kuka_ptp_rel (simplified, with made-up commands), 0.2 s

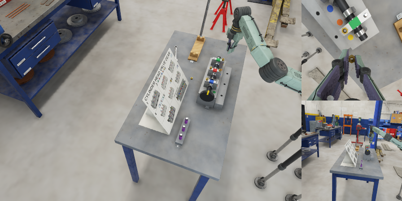R joints -43 115 80 81 -114 -102 -113, 762 -25 209, 1 0 -100, 94 -35 1, 12. Torso joints 602. Base. Camera 499 1117 1107, 38 -47 -80, -80 -60 -3

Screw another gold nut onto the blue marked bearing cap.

PTP_REL {A1 -7.05, A2 1.14, A3 -0.08, A4 1.66, A5 -1.41, A6 0.41, A7 -9.25}
GRIP(6.7)
